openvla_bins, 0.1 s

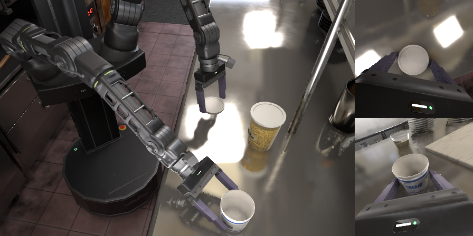R 141 242 730, 71 70 -9, -62 57 -54, 89. L 131 -59 1044, 15 79 60, -71 50 -49, 101. Camera 728, -1 -70 -72

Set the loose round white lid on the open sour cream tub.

129 129 128 128 128 128 206 128 129 128 128 128 128 234
